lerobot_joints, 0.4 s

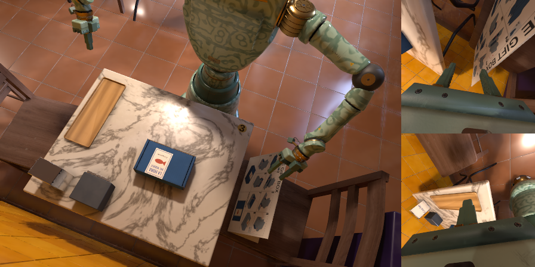R joints -52 62 50 111 103 -68 -76, 342 -525 899, 43 17 -89, -90 4 -43, 0. L joints 97 74 -144 90 36 8 82, 465 457 792, 59 -28 -76, -9 91 -41, 57. Torso joints 327. Base. Camera 899 205 1857, -39 -10 -92, -43 90 8
{"right_j1.pos": -51.8, "right_j2.pos": 62.2, "right_j3.pos": 49.5, "right_j4.pos": 111.0, "right_j5.pos": 103.2, "right_j6.pos": -68.5, "right_j7.pos": -76.2, "right_grip.pos": 0, "left_j1.pos": 97.4, "left_j2.pos": 73.6, "left_j3.pos": -143.8, "left_j4.pos": 90.3, "left_j5.pos": 35.8, "left_j6.pos": 8.1, "left_j7.pos": 81.6, "left_grip.pos": 52, "t1.pos": 326.6, "forward.pos": 0.0, "left.pos": 0.0, "turn_left.pos": 0.0}

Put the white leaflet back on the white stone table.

{"right_j1.pos": -51.7, "right_j2.pos": 62.3, "right_j3.pos": 49.2, "right_j4.pos": 110.8, "right_j5.pos": 103.1, "right_j6.pos": -68.3, "right_j7.pos": -76.3, "right_grip.pos": 0, "left_j1.pos": 86.2, "left_j2.pos": 73.8, "left_j3.pos": -136.7, "left_j4.pos": 73.7, "left_j5.pos": 16.7, "left_j6.pos": 26.7, "left_j7.pos": 90.9, "left_grip.pos": 52, "t1.pos": 327.5, "forward.pos": 0.1, "left.pos": 0.0, "turn_left.pos": 0.0}
